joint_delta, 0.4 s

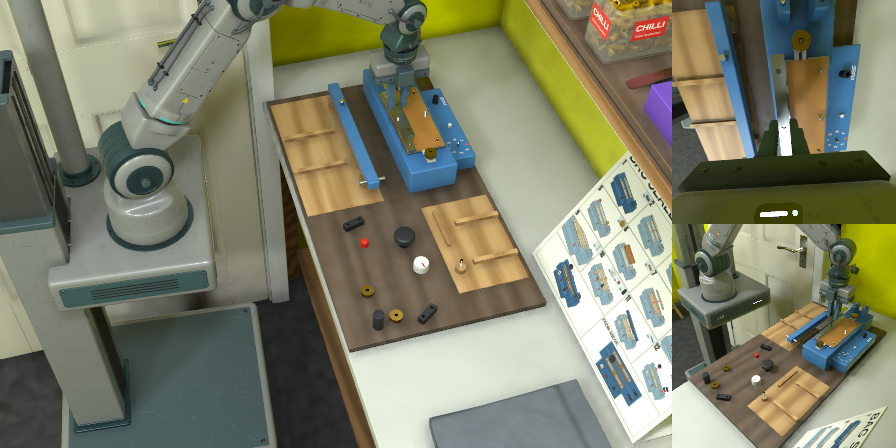R joints -14 34 7 92 -5 55 107, 579 178 134, 0 0 -100, 100 10 0, 16. Torso joints 468. Camera 217 -1179 1383, 11 64 -76, 98 -17 0

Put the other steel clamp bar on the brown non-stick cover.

R506589490362499545477484
